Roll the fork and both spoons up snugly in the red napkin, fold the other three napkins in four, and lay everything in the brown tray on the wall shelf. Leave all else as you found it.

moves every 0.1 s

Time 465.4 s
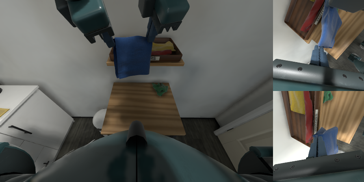C548 R509525324492584554530554421002e584503294 L480524315508581558530554421002e401492281 E500548

R496480514507504502500 L494480518508504502500
R495483518508504503500 L494483523508504503500
R495486523509504504500 L494485528508504504500e497501499
R495487529509505505500 L493487535509505504500e497503501
R495488533510505505500 L493488541510505505500e497505503
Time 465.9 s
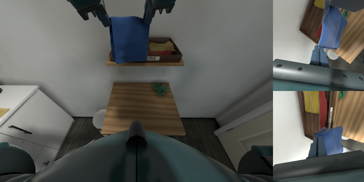C548 R507516335492575566520566428002e581501293 L477515329508573568520566428002e399493280 E500548

R495490537510505505500 L493490545510505505500e499507506
R495492539509505505500e492508507 L494492546510505505500e501508507
R496494538508505505500e491509508 L495494545509505504500e502508508
R496496537507504504500 L496496543507504504500
R498499536506503503500 L497499541506503503500
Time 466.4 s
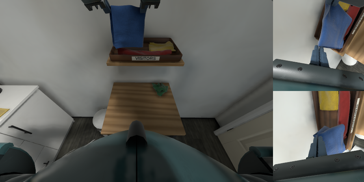C548 R505511354492563577508577437002e577504297 L474511352509562578508577437002e400497284 E500548

R499503536506502503500 L498502541506502503500
R499505537505502504500 L499505542505502503500
R499506537504502503500 L499506542504503503500
R499506534504502503500 L499507539504502503500e510506510
R498507531503502502500 L498506534504502502500
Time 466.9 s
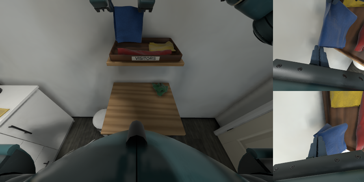C548 R504514374492557582502582443002e573509300 L473514373509556582501582443002e405501290 E500548

R499505523503501502500 L500504524
R499503515502501501500 L500503516501501501500
R500501507 L500502508501500501500
hold
hold
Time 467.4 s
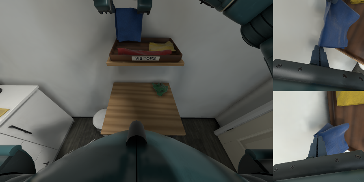C548 R504515381493554584499584445002e570511302 L473515381509554583499584445002e408503293 E500548

R500500499
hold
hold
hold
hold
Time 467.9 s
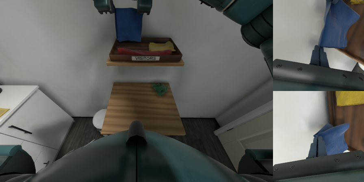C548 R504515381492555584500584445002e570511302 L473515381509554583499584445002e408503293 E500548

hold
hold
hold
R500505501 L500505501
R500510503501500500500 L500510502501500500500
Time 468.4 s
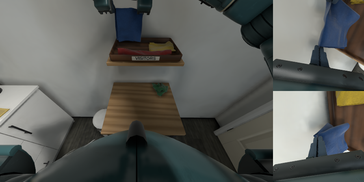C548 R504516381492554584499584445002e570511302 L473516381509554583499584445002e408503293 E500548

R500514504502500500500 L500514504502500500500
R500515505 L500515505
R500513505502500501500 L500513506502500500500
R500511506502500500500 L500511506
R500509509502500500500 L500509509502500500500
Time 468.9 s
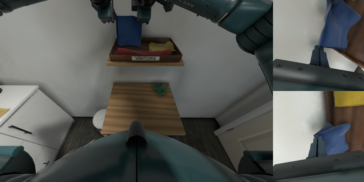C548 R504523384492552585499585448002e571515303 L473523384509552585499585448002e407507294 E500548

R500506512502500500500 L500507512502500500500
R501505515503500500500 L500504515503500500500
R500504517 L500503517503500500500
R500502518502500500500 L500502518e507501504
R499500517502500500500 L499500517502500500500
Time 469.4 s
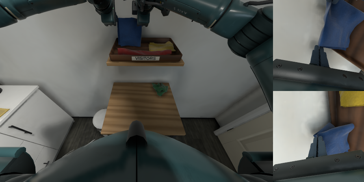C548 R504525392492549587499587451002e569518304 L473525392509548587499587451002e410509297 E500548

R500499517502500500500 L499499517502500500500
R500500517502500500500 L500500518502500500500
R500500517 L500500517
R501500515502500500500 L500499515502500500500
R500499511 L500499511
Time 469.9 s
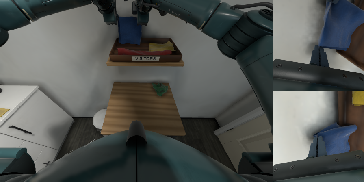C548 R504525400492546588499589454002e564519305 L473525401509546588499589454002e414511300 E500548

R500499507 L501499507
L500500504
R500500501
hold
hold
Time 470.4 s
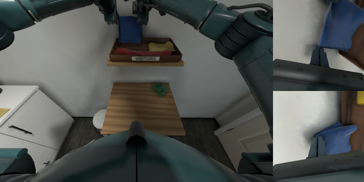C548 R504525402492545589499589454002e562520306 L474525403509545589499589455002e416512301 E500548

hold
hold
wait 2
R500502497 L500502497
R500504494499500500500 L500504494499500500500
R500506492 L500506491
